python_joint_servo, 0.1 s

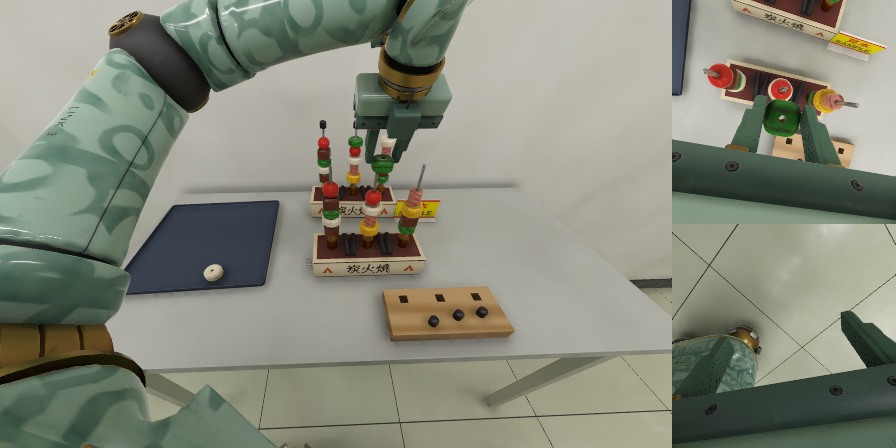R joints 19 63 -43 94 77 -72 44, 368 -434 597, 0 0 -100, 0 -100 0, 110. L joints 128 29 -87 99 -139 135 50, 533 151 1112, 33 21 -92, 53 -85 0, 35. Torso joints 236. Base. Head 30 42. Camera 183 42 1277, 64 37 -67, 50 -87 0
right.servo_j([0.329, 1.107, -0.742, 1.637, 1.337, -1.249, 0.771])
right.gripper.move(0.110)
left.servo_j([2.229, 0.507, -1.522, 1.733, -2.429, 2.354, 0.865])
left.gripper.move(0.035)
torso.move(0.236)
base.move(0.000, 0.000, 0.000)
head.move(0.521, 0.732)

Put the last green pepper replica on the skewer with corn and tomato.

right.servo_j([0.330, 1.107, -0.742, 1.637, 1.337, -1.250, 0.771])
left.servo_j([2.225, 0.512, -1.531, 1.701, -2.430, 2.335, 0.838])
left.gripper.move(0.030)
